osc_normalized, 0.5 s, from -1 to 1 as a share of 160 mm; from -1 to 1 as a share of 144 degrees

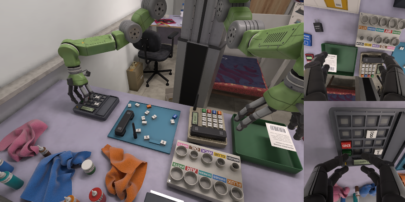R 578 -311 61, 22 17 -96, -35 93 8, 29, tips 18 -21 145, 18 24 146, -18 24 146, -18 -23 147. L 390 430 218, 1 0 -100, 42 -91 0, 126, tips 18 74 147, 18 -74 147, -18 -74 147, -18 74 147. Base. Camera 804 340 579, -57 -47 -68, -61 79 -3

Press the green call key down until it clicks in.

[-0.032, 0.065, 0.145, -0.003, 0.006, -0.002, 0.57, -0.001, 0.017, -0.006, 0.000, -0.040, -0.009, 0.000, -0.042, -0.009, 0.000, 0.044, -0.008, 0.006, -0.001, -0.002, 0.000, 0.000, 0.000, -1.00, 0.000, 0.000, 0.000, 0.000, 0.000, 0.000, 0.000, 0.000, 0.000, 0.000, 0.000, 0.000, 0.000, 0.000, 0.000]
